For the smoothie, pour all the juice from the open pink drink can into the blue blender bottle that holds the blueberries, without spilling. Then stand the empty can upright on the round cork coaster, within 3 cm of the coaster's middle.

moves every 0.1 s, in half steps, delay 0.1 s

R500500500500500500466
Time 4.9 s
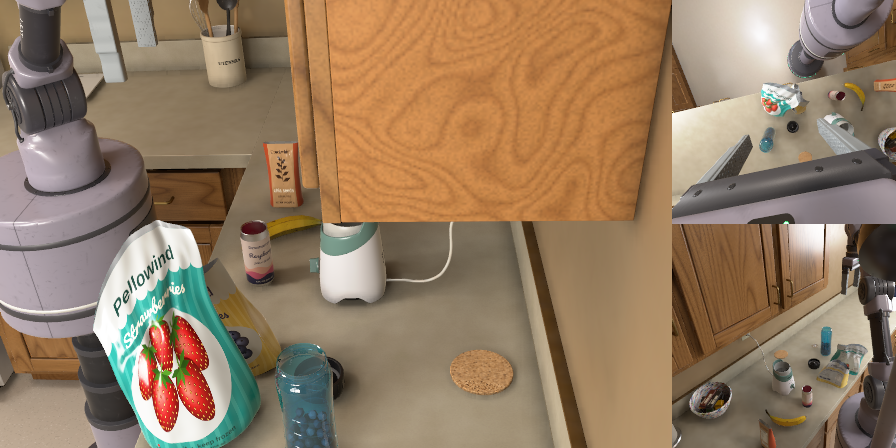C533 R434577469500600500509500600110e393552522

R501502502502502499500
R501506504504506499500
R501514512507512500500
R501524519513516501500
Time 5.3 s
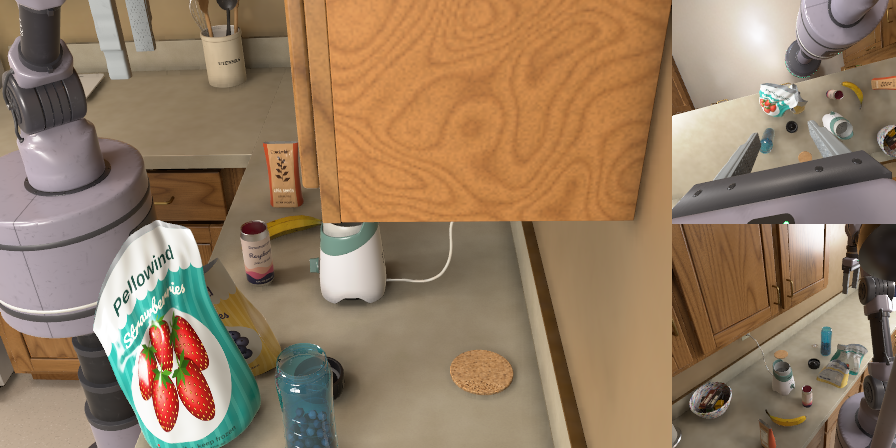C533 R434578470501600502513498599076e393552522

R500530524516522501500
R500534529518528502500
R499538534520530501500
R499540534518530502500
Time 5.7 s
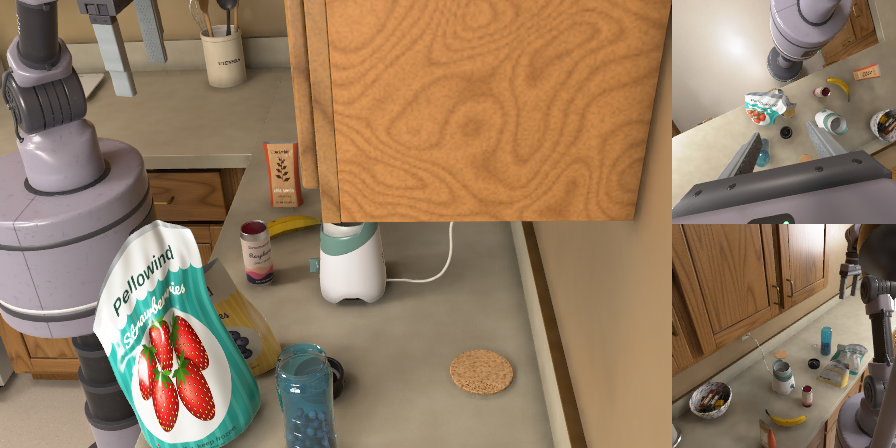C533 R434585475501599515531486594076e391550524

R498538536519530504500
R499540537519530504500
R497542538518530505500
R497544541518530505500
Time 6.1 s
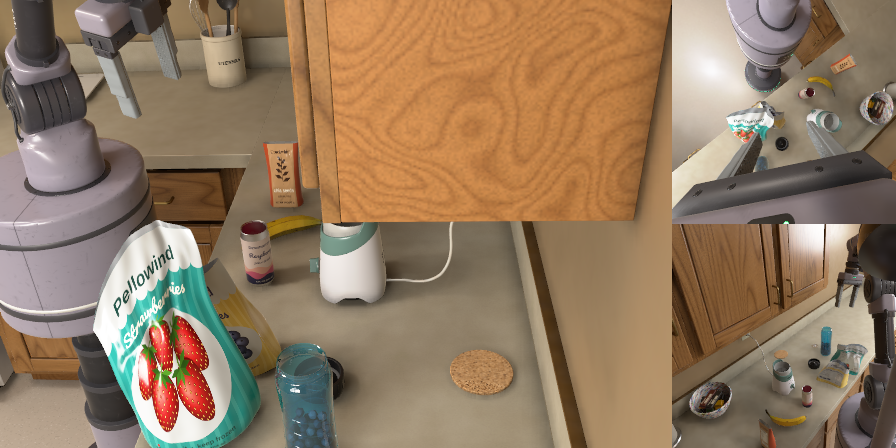C533 R434595484503596528552474581076e388547528

R499544542518532505500
R500546543518532505500
R502550545518532505500
R501552548515532504500
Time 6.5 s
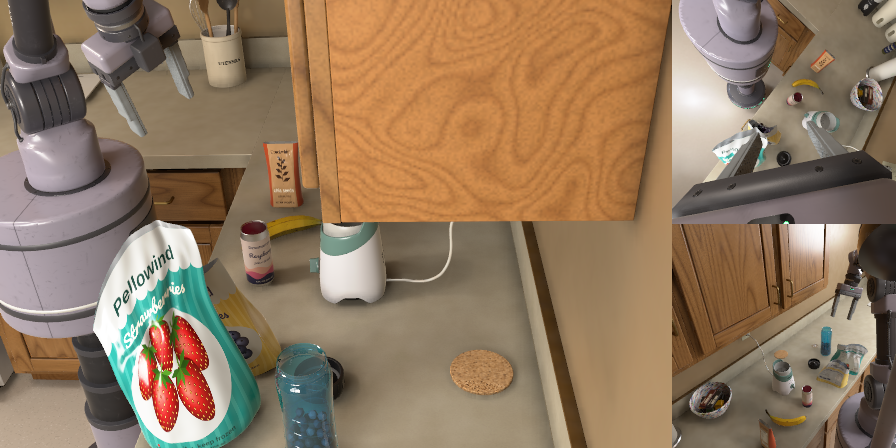C533 R434605493508591540571467562076e384545532

R501554548515530504500
R503554547515530504500
R506556547517532503500
R504556548517532503500
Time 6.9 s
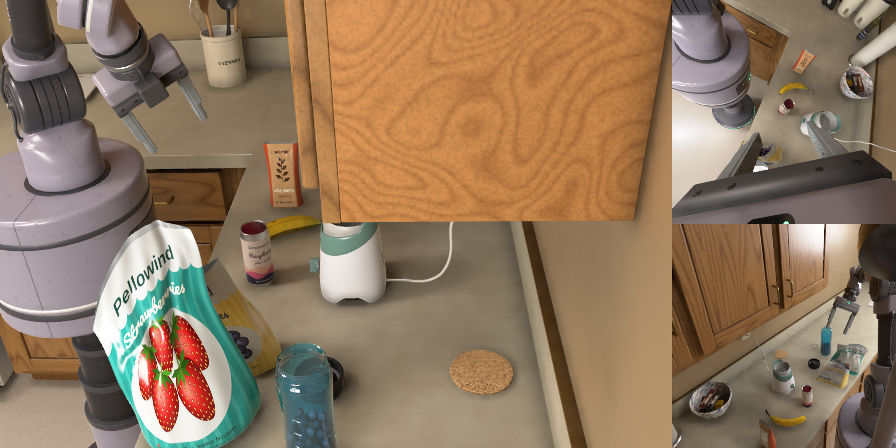C533 R434618504515586548585464538076e381542536

R504556548517532503500
R506558547514532503500
R506558544514532503500
R506556544517532503500
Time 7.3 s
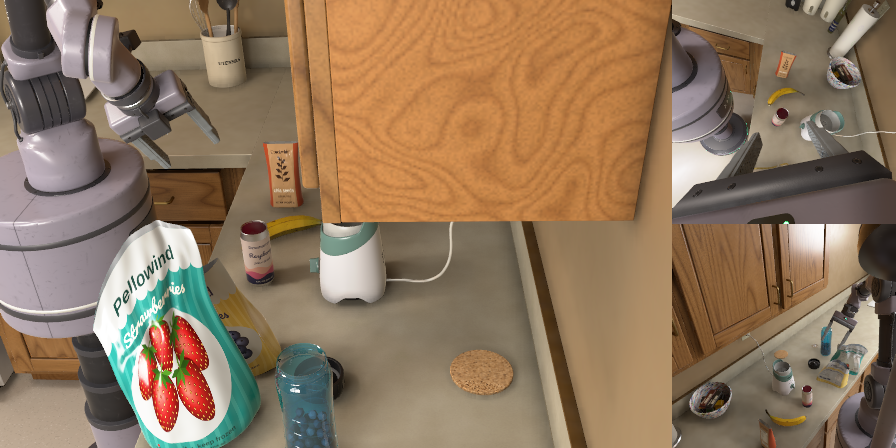C533 R436631515526580554592463511076e379541538

R507558542517532503500
R507558539517532503500
R506556537517530503500
R505556535517530503500
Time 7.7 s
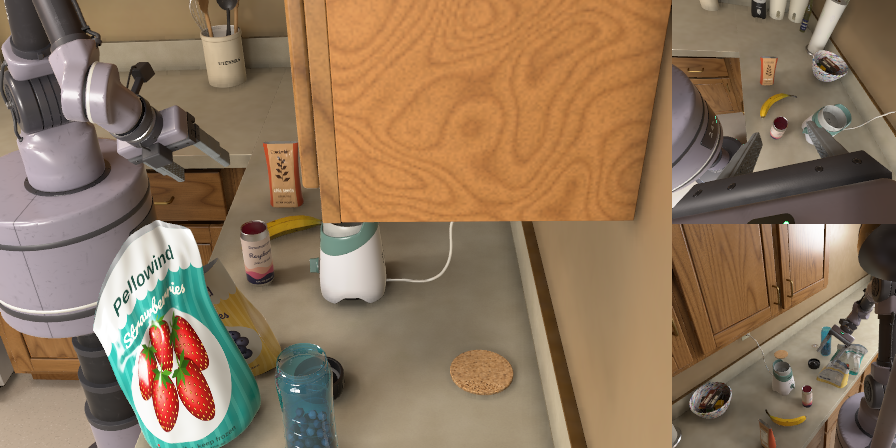C533 R437644525537573557593466483076e380541537

R505556533518530505500
R506554530518530505500
R505554525518530505500
R503554522518530505500
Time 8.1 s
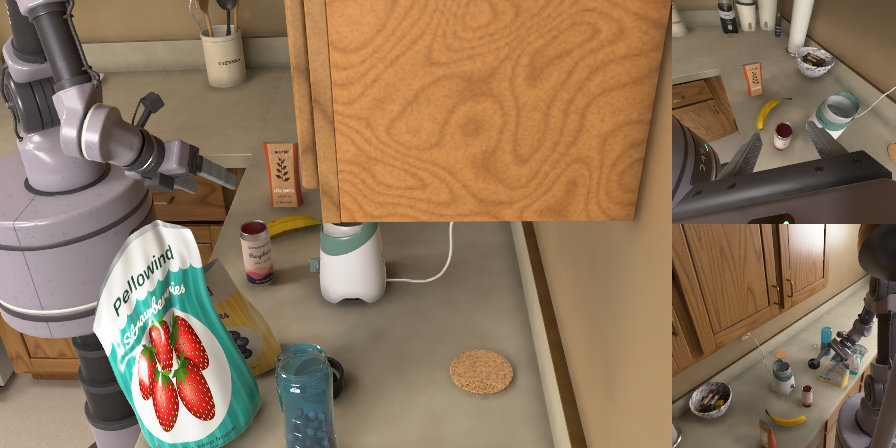C533 R439657532548567557587474458076e382544531

R502556518518530505500
R503556515519530506500
R504556509517530508500
R503558505516530506500
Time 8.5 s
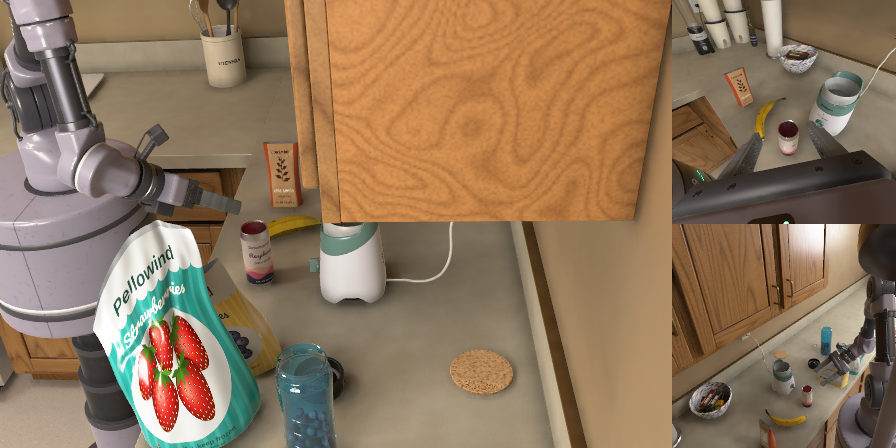C533 R439669536558560555575487435076e387551521

R501556502514528507500
R502550499512526507500
R503540498508520504500
R501526497504514502500
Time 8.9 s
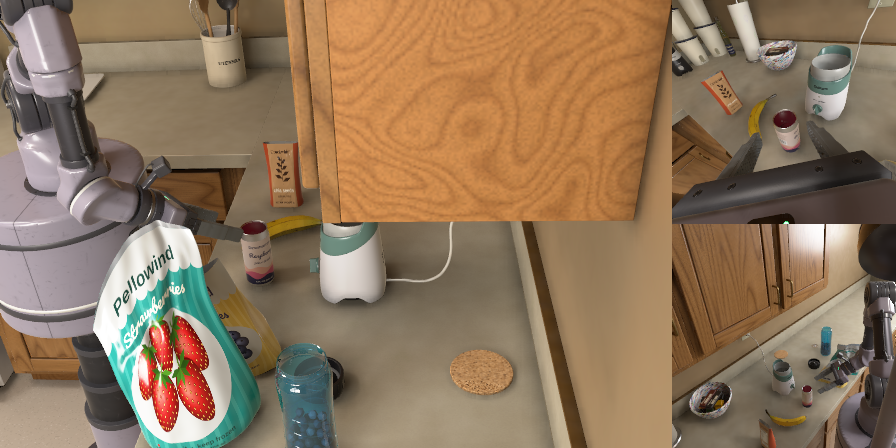C533 R440681536566557549561498421076e392561509

R499514498501508502500
hold
hold
R502502499
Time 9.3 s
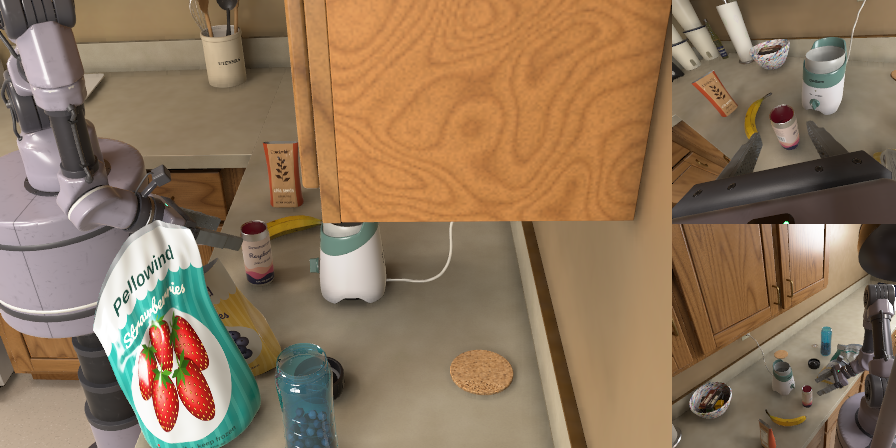C533 R440684536567557546557500418076e393565506

R507510503
R514522510
R525540519
R534556525
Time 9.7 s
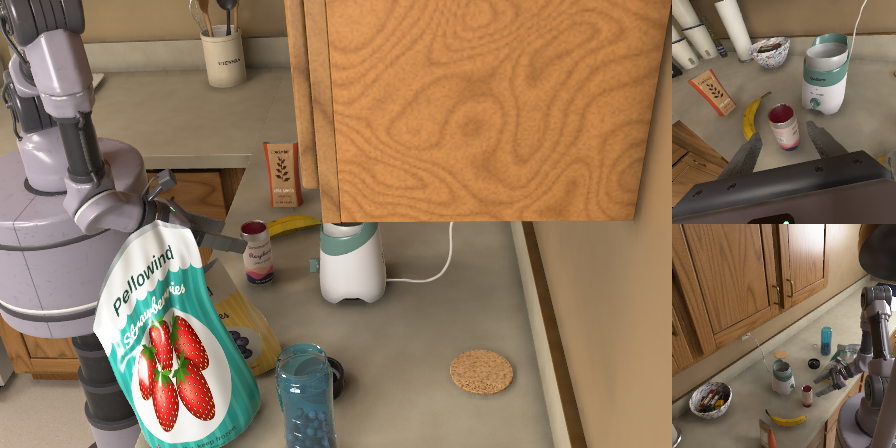C533 R442687538567557547557500418076e396567505

R539564529
R539562529
R533548523
R523532516
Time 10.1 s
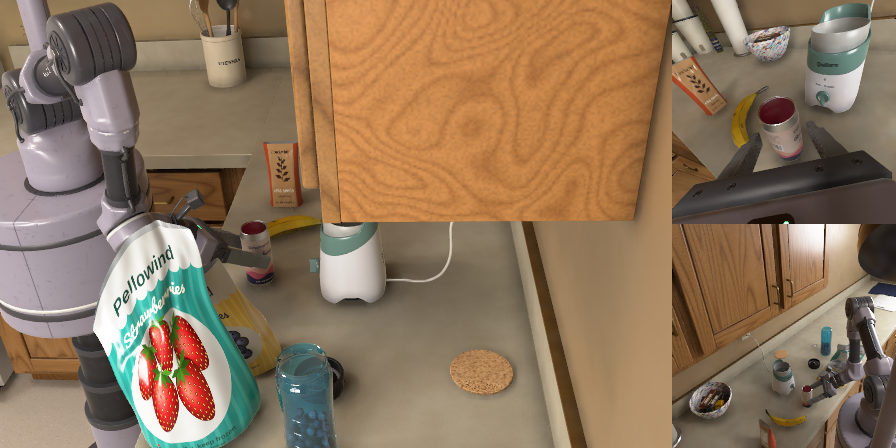C533 R451701544567557547557500418076e410581503

R513520508
R508510504
hold
hold
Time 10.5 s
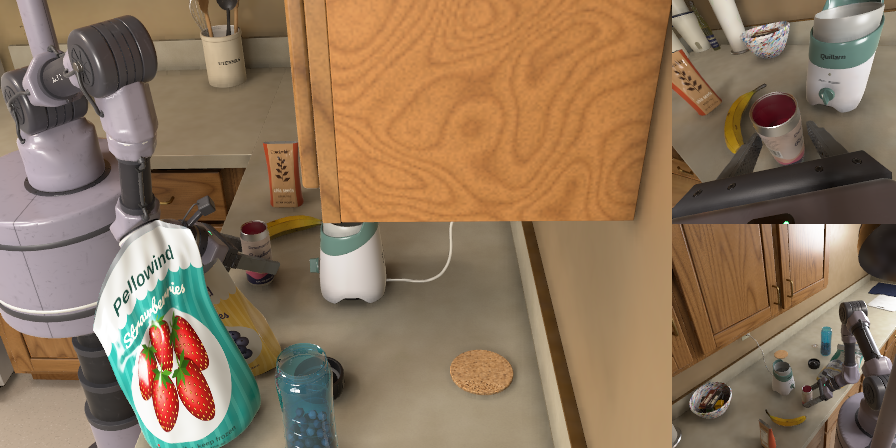C533 R454705546567558547557500418076e416587505

hold
R500500500500500500468
hold
hold
hold
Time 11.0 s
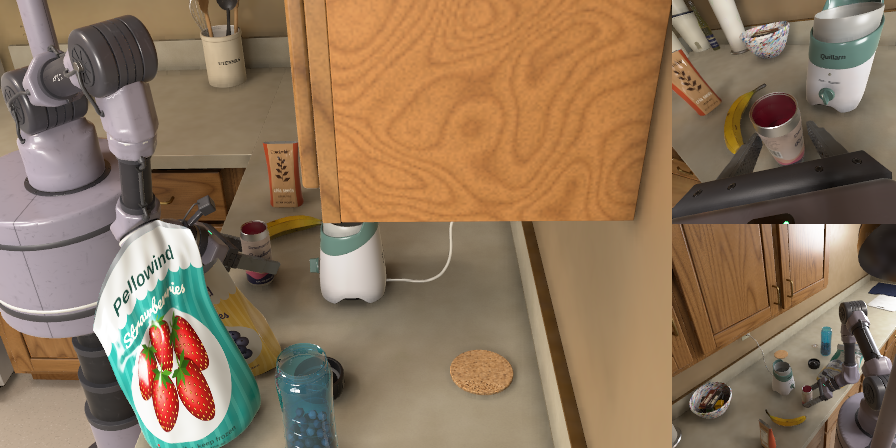C533 R454705546567558546557500418066e416587505

hold
hold
R500498500
R500494500
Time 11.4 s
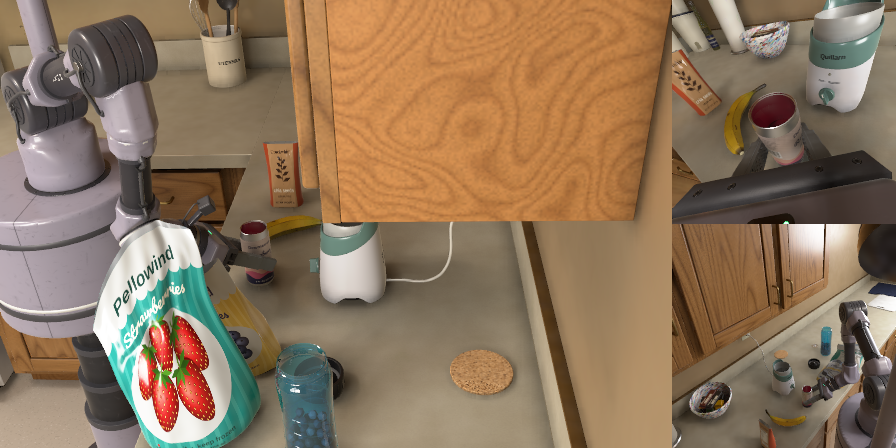C533 R454705546567558546557500418050e416587505

R500480500
R502464499
R505442497
R512418492502502499500
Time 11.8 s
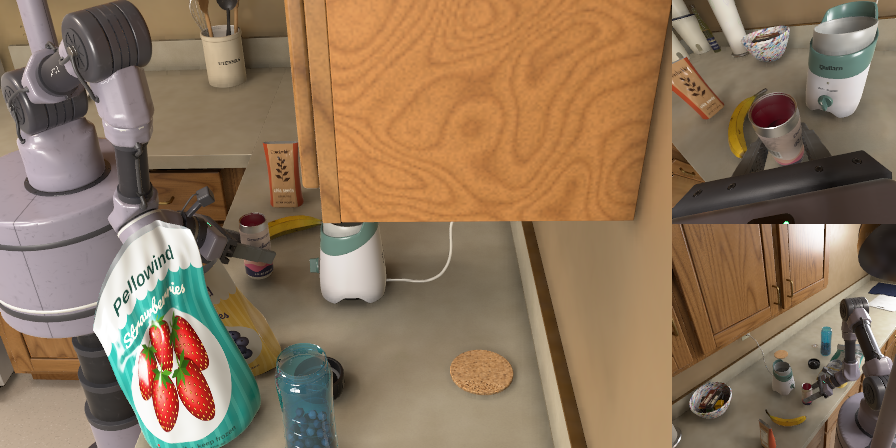C533 R454699545567558546557500418050e415582507

R520406486502506499500
R529404478502510499500
R536404471503514498500
R538408464505518497500
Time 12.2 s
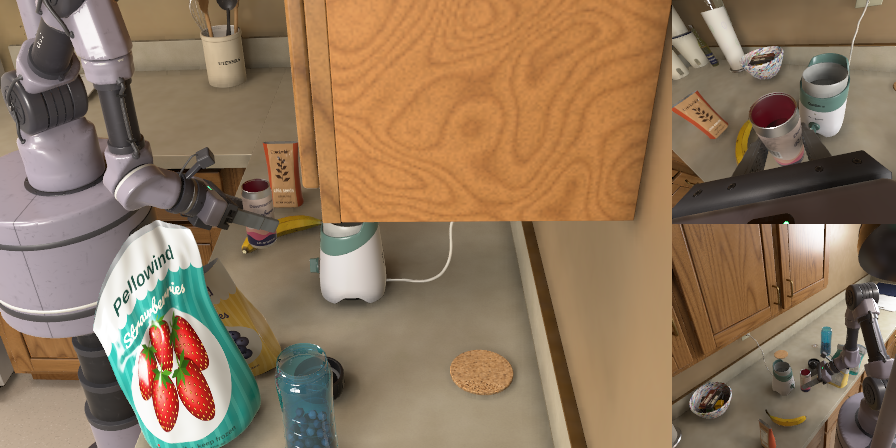C533 R459678541570558542552500414050e406562518

R543414456508520497500
R547420448509522496500
R547428441512526497500
R546436432515528497500
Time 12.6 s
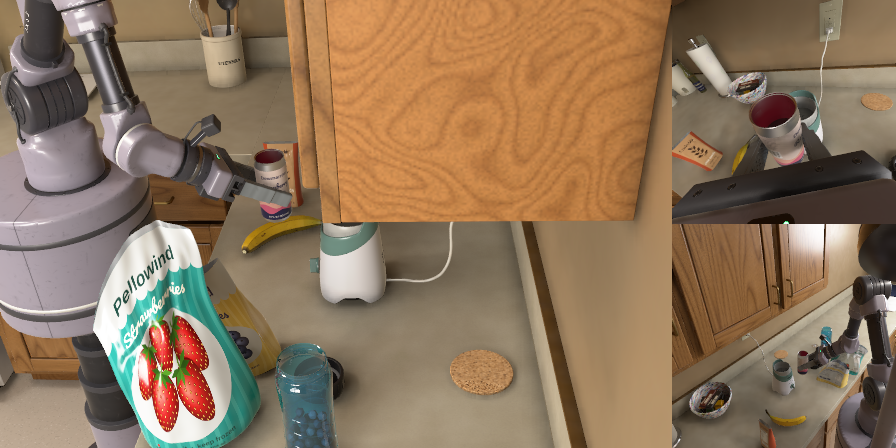C533 R469660531577555534537505407050e396550529

R545446428516528499500
R543456425516530499500
R540468420516530499500
R537478416517530500500
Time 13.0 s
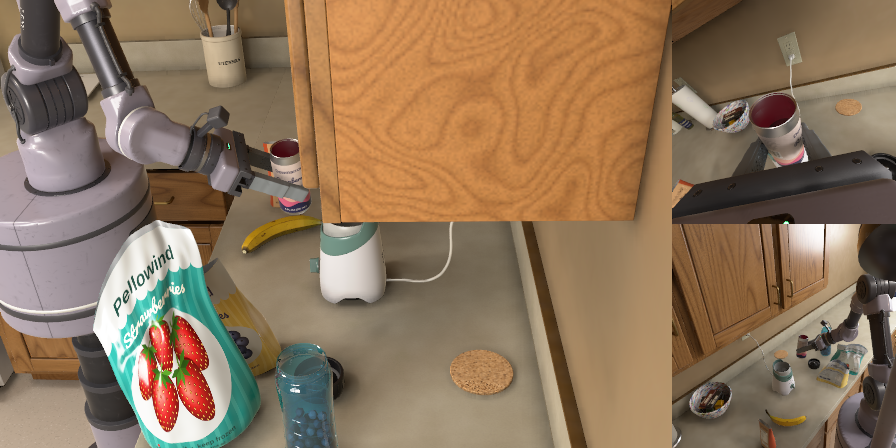C533 R478648515583551524517518403050e392547531

R535486413518532502500
R531496411519530504500
R526504410519530504500
R522512408519530504500
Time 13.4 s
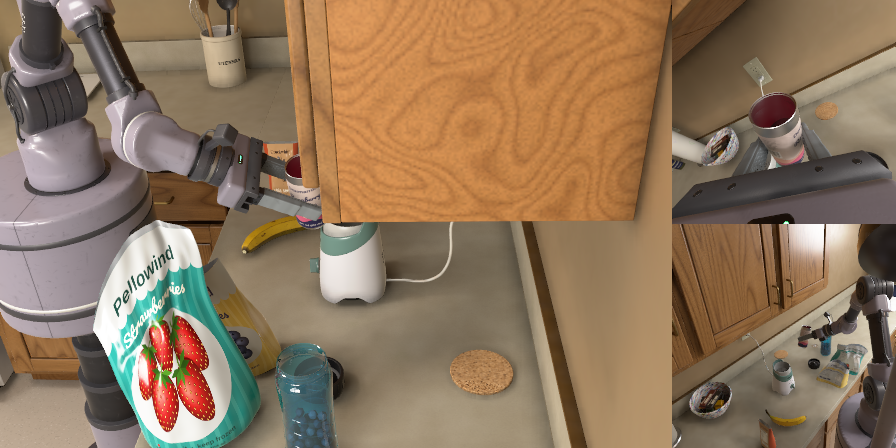C533 R486646496586550513496533406050e394550527

R519520407519528506500
R515528408519528506500
R510534408519526506500
R505538412517524508500
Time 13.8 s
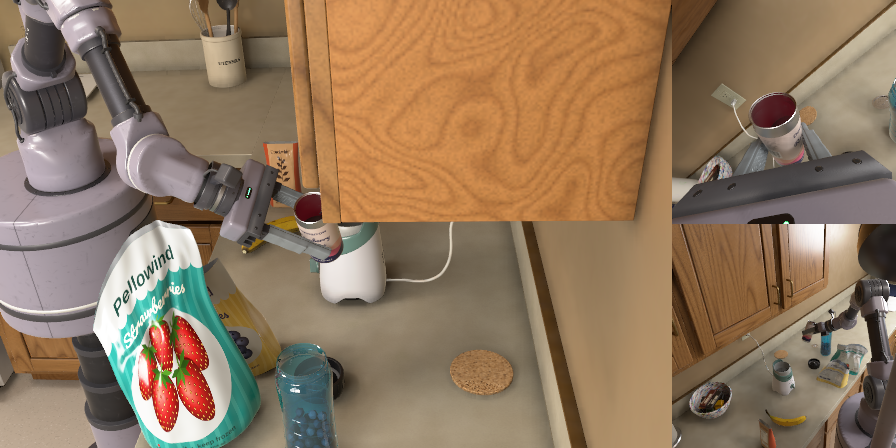C533 R490651475585552504475547415050e398557518

R501540420517522508500
R497540432514520507500
R496534447512516507500
R493528461508512504500
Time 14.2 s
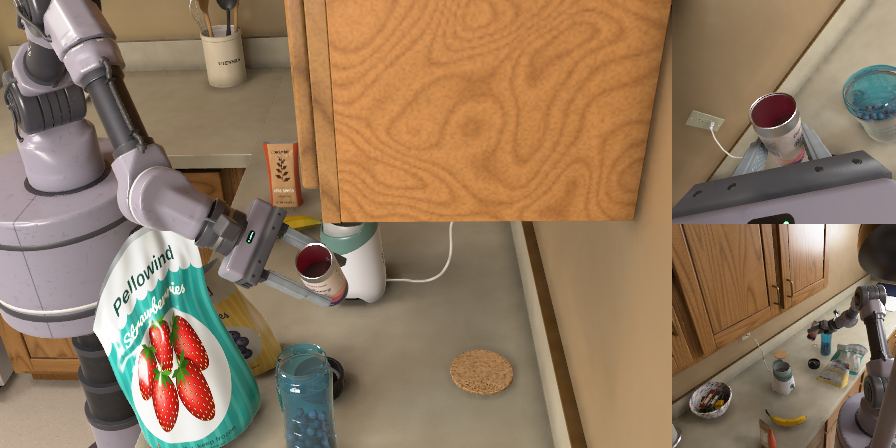C533 R490659459582557499461555426050e400566509

R495520475505508504500
R495512486
R497508495501502502500
hold
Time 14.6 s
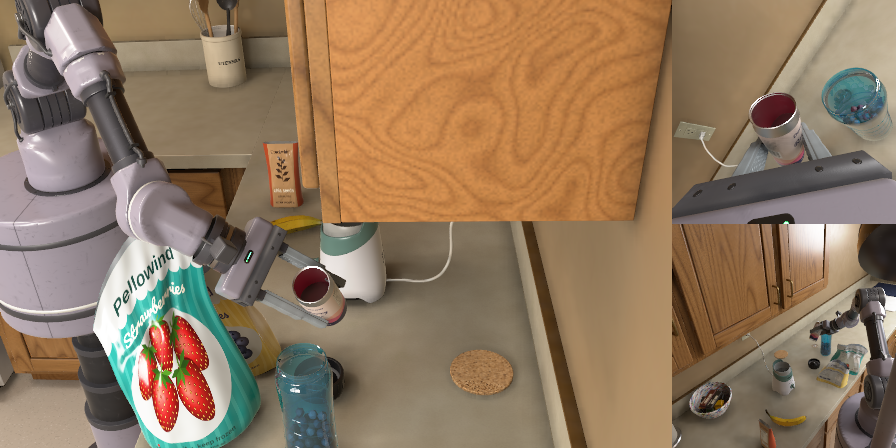C533 R489663454581559497456557430050e401570506

R500500500
hold
hold
R498498497503500498500
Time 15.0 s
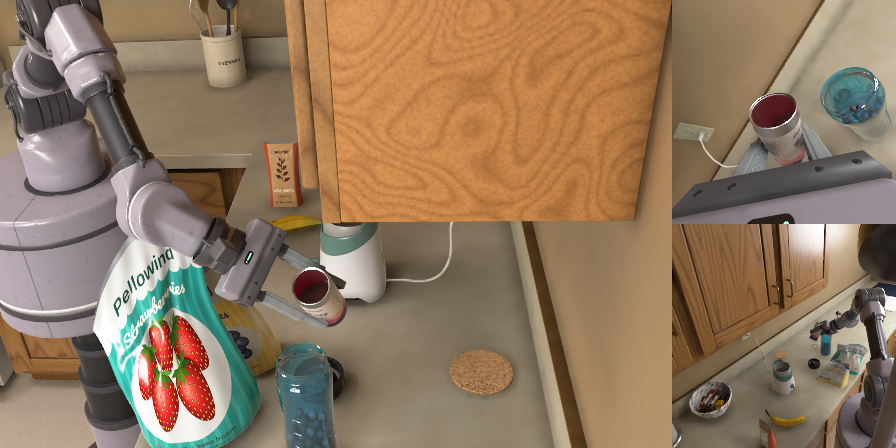C533 R489663454581559497456557431050e401570506

R497496492508500497500
R497494485515500497500
R495492482521500495500
R495492482524500493500
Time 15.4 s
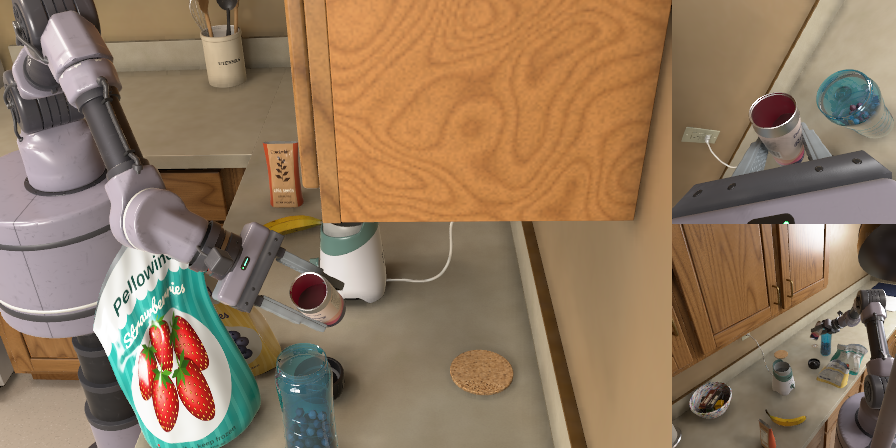C533 R489662451582558502457564436050e400572503

R496490483528500491500
R497492488526500492500
R497496492521500495500
R501498497517500496500
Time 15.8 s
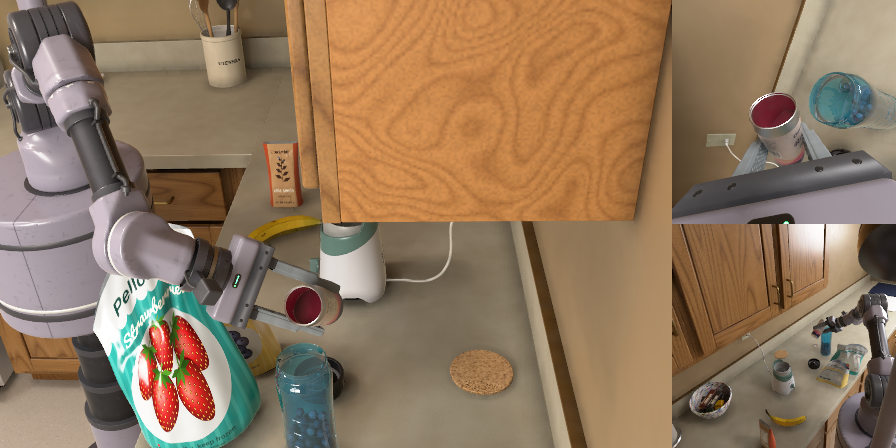C533 R488661448584552513460577450050e399578498

R501498502514500495500
R499500503511500495500
R500498500509500496500
R500498500511500498500
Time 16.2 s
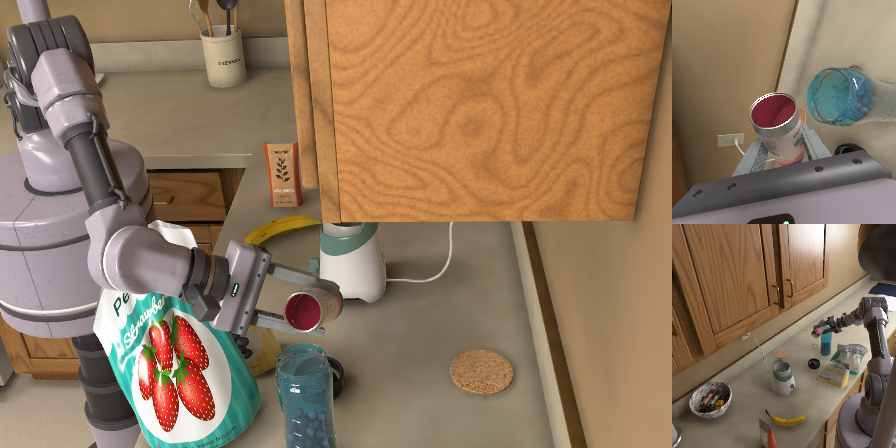C533 R488660448586548518463583458050e399582495

R499500503511500498500
R499498503509500496500
R501498504509500496500
R502500503511500498500
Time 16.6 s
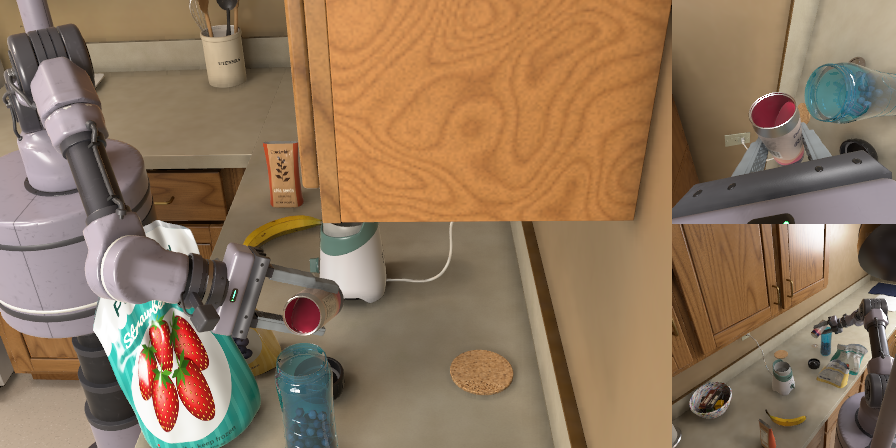C533 R488660449587545521464586465050e399585493

R501500502511500498500
R501498502509500496500
R499498503509500496500
R499498503511500498500
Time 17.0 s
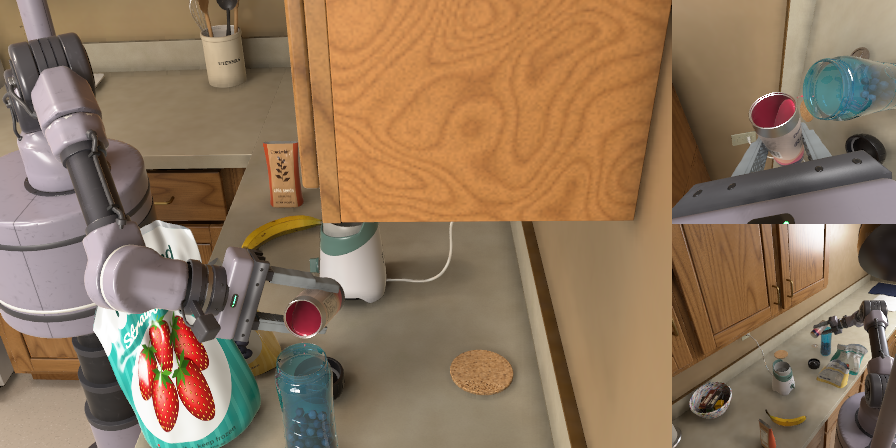C533 R488660449588541525466590471050e399587492

R499498503511500498500
R501498502511500498500
R501498502509500496500
R501498502509500496500
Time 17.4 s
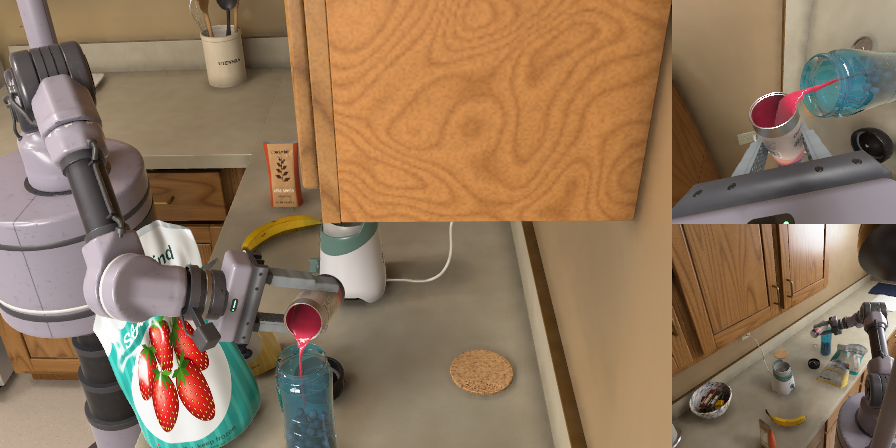C533 R488660450588537528468592479050e399590491

R499498503511500498500
R498498501511500498500
R500496500509500496500
R500496500509500496500
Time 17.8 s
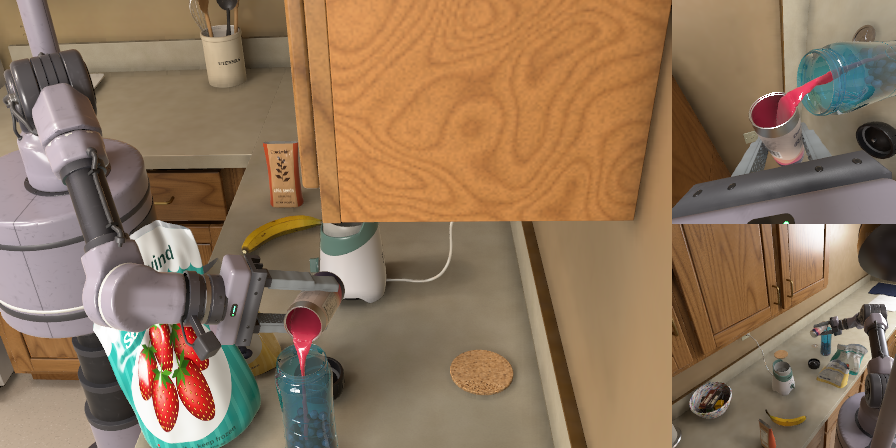C533 R488659450589533530470594486050e398592490

R501496502511500498500
R500496500511500498500
R500496500509500496500
R500496500511500498500
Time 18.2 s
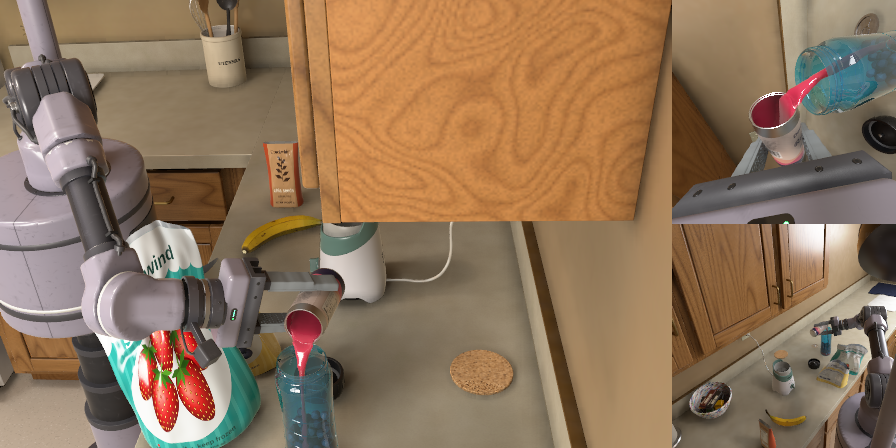C533 R489658450590529533472596493050e398595489

R500494500511500498500
R500494500509500496500
R499496498509500496500
R499496498511500498500
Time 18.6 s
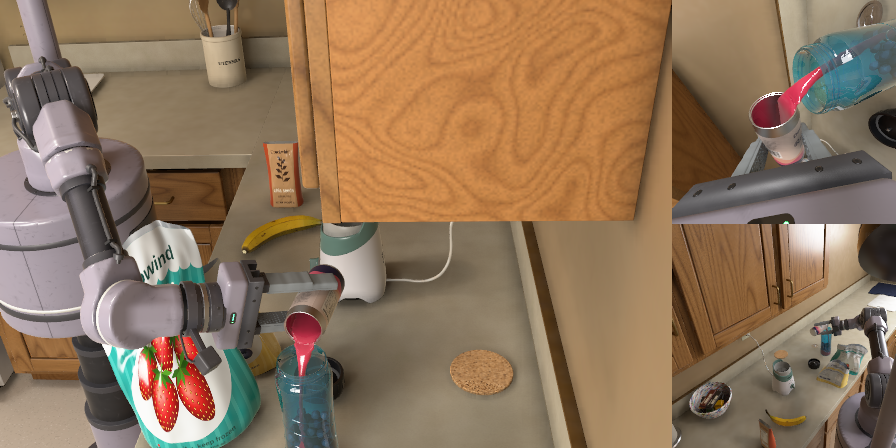C533 R489657450590524535474596501050e398598488

R499496498511500498500
R499494498511500498500
R499492498512500497500
R499492498512500497500
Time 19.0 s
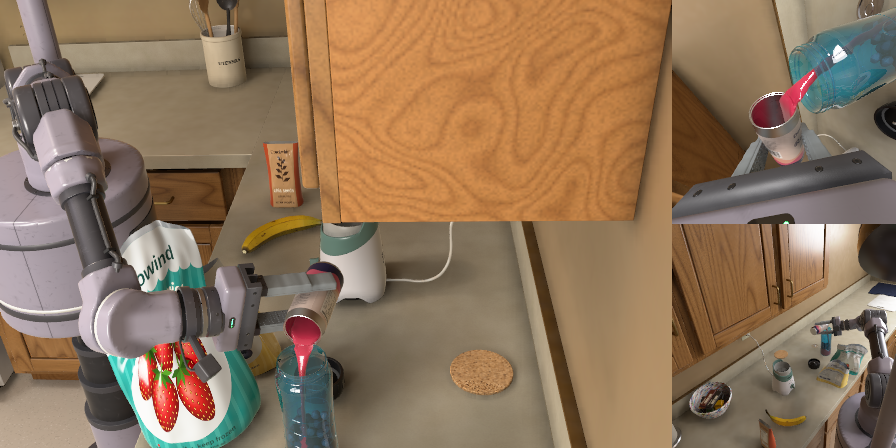C533 R488656450591520537475596509050e398601487

R499490496514500495500
R499488496517500493500
R499488496520500494500
R498488494521500495500
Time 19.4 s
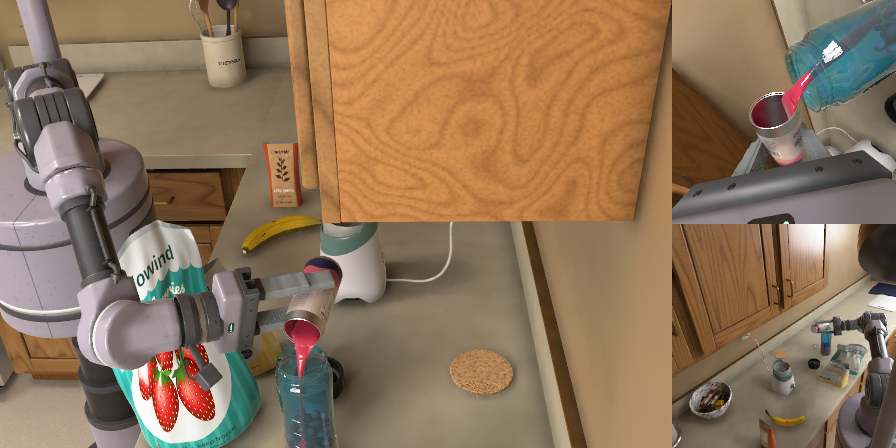C533 R488654449591512539479596520050e398605486

R498488494523500494500
R499486491522502493500
R499488491522500493500
R497488492520500494500
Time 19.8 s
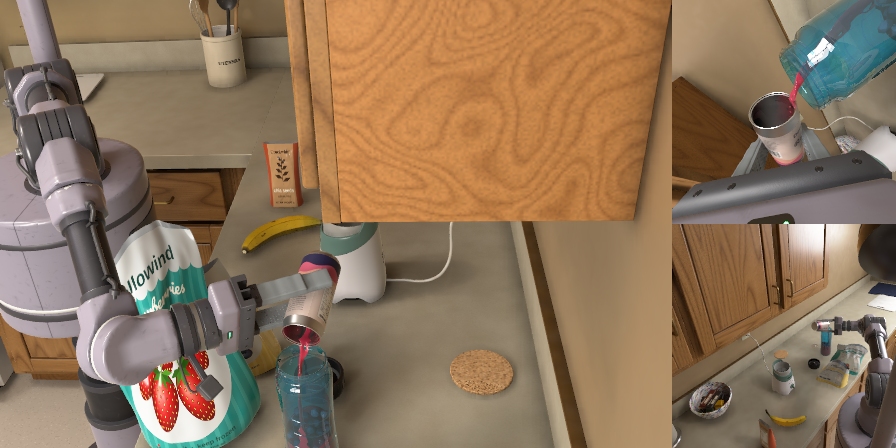C533 R488651447592502540482592536050e397610484

R498492494518500495500
R499494496512500497500
R501496497508500497500
hold
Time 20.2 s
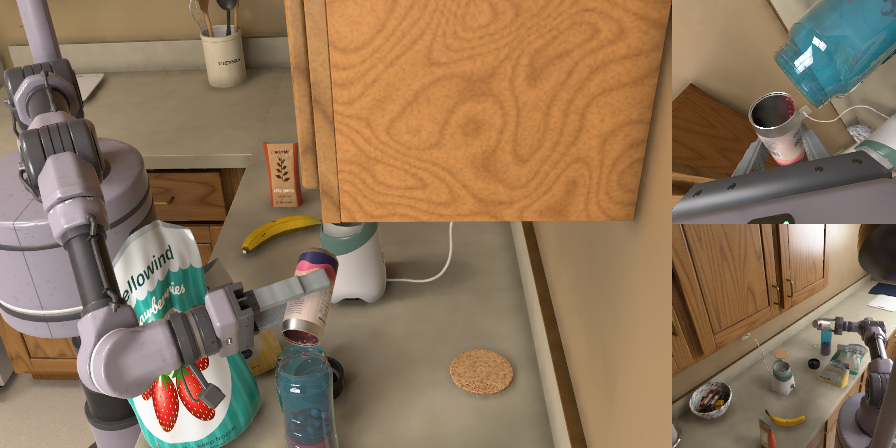C533 R487649446591495540485587546050e397615484

hold
hold
hold
hold
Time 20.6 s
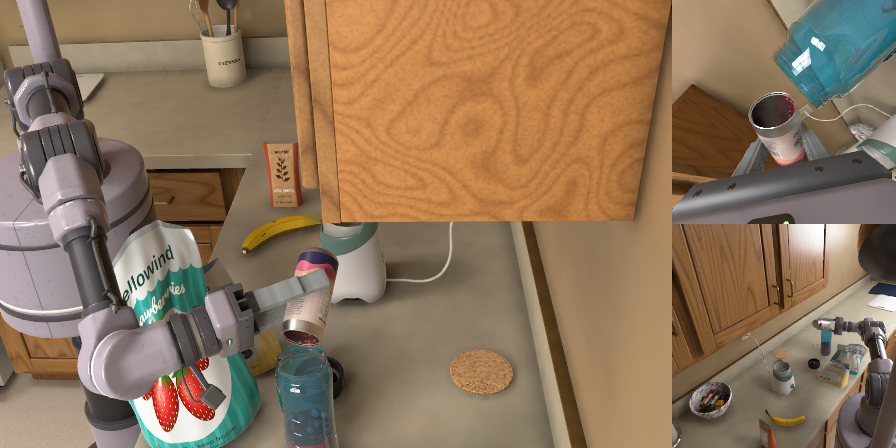C533 R487649446591494540485587547050e397616484

hold
hold
hold
hold
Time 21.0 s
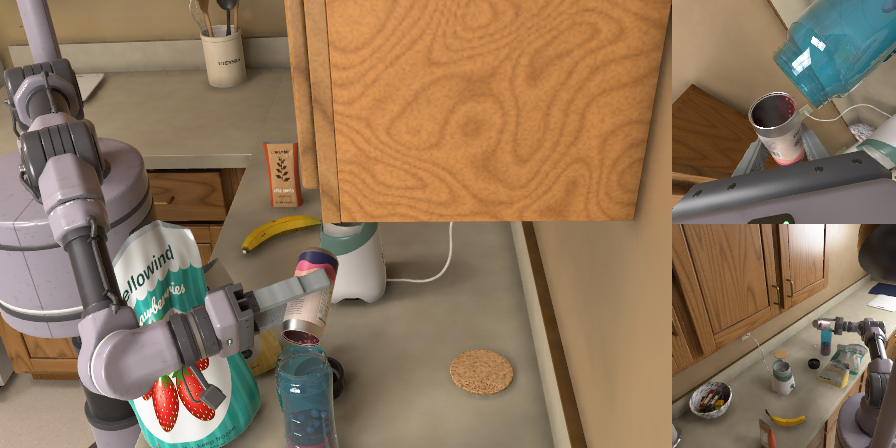C533 R487649446591494540485587547050e397616484

hold
hold
R499502503497500502500
R501504504492500503500
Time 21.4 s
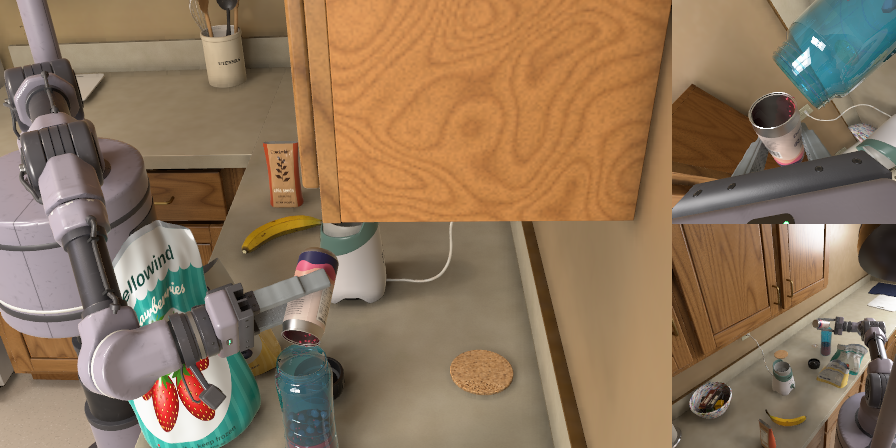C533 R487649446591494540485587547050e397616484

R502508506483500504500
R503512508477500506500
R502518511471500508500
R502520511466500511500
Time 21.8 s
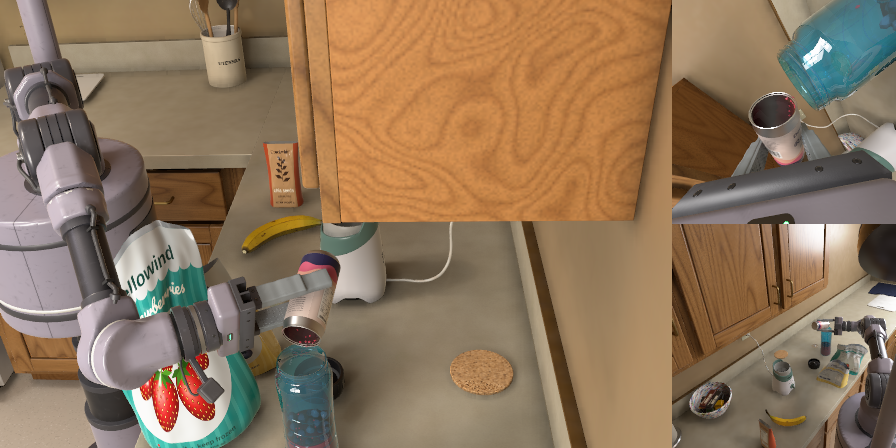C533 R488651448592502540483592535050e397612484

R502520511466500511500
R502522511465500509500
R510520515464500510500
R520518525464500510500
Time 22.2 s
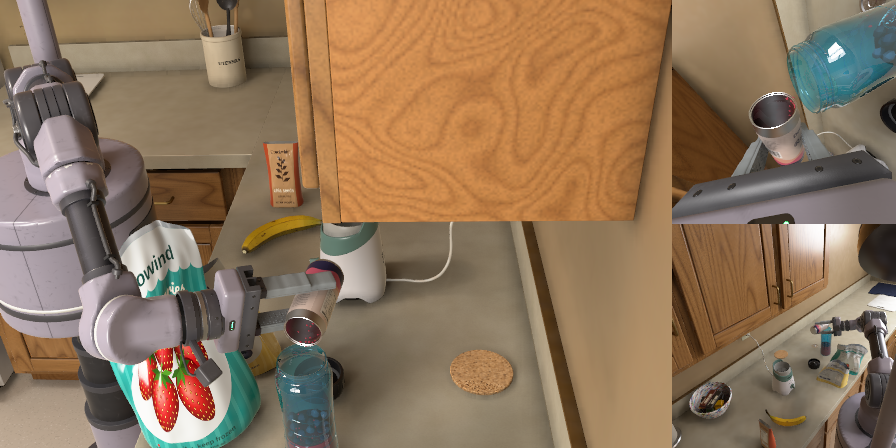C533 R489656450591519537477597509050e398602486

R532516536464500508500
R543516541466498506500
R549520539466498506500
R551524536465498505500
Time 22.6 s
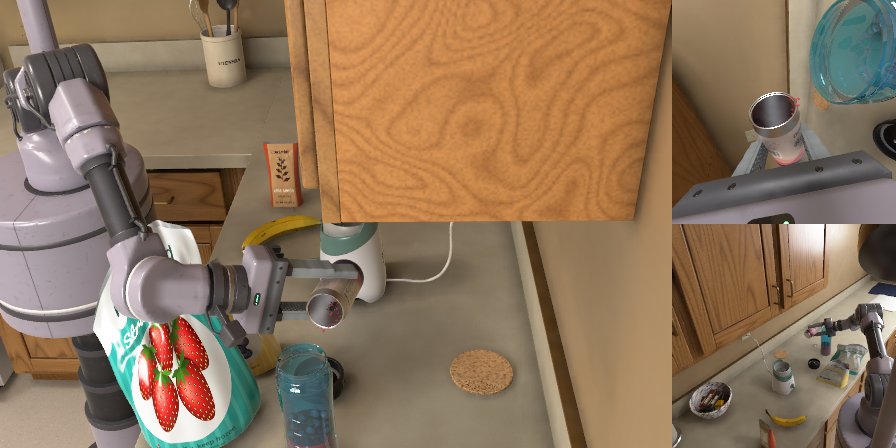C533 R497660458590532530472594483050e402592492

R551524533463498503500
R552526527463498503500
R555528523465498502500
R553530522465498502500
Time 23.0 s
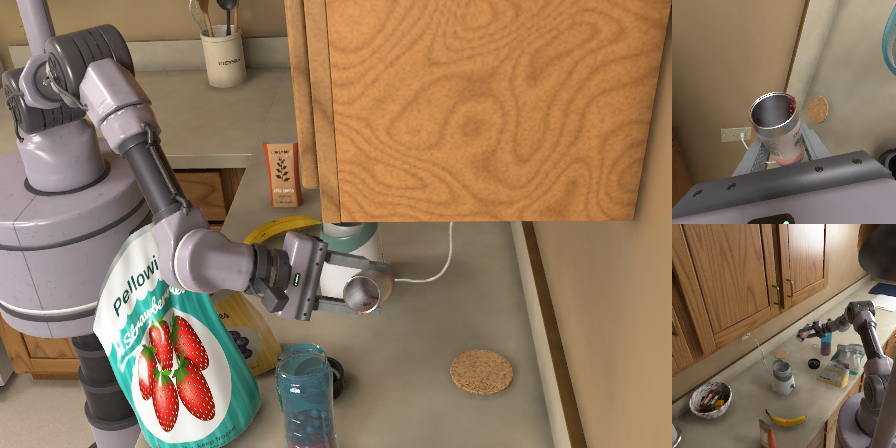C533 R508666465588542522471585457050e410588499

R553532517464496500500
R553532514464496500500
R554534512464496500500
R553534510465494502500
